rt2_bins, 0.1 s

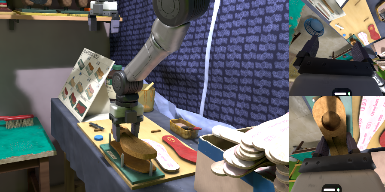R 123 -335 89, 0 0 -100, 79 -61 0, 49. L 374 -66 388, 0 0 -100, 0 -100 0, 94. Camera -696 -827 493, 85 45 -27, 48 -88 5

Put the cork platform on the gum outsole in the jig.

0 128 128 128 128 128 128 148 128 128 128 128 128 128 0
